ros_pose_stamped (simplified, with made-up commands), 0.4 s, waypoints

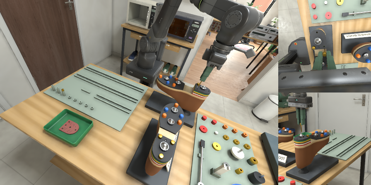R 440 390 273, 0 -1 -100, 100 0 0, 10. Base. Camera 982 286 541, -72 -22 -66, -42 89 15
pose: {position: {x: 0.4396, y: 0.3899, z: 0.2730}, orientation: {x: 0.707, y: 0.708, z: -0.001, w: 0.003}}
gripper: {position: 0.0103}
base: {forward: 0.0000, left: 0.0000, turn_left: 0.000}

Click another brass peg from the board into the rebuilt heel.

pose: {position: {x: 0.4378, y: 0.3966, z: 0.2733}, orientation: {x: 0.706, y: 0.708, z: 0.000, w: 0.000}}
gripper: {position: 0.0004}
base: {forward: 0.0000, left: 0.0001, turn_left: 0.000}
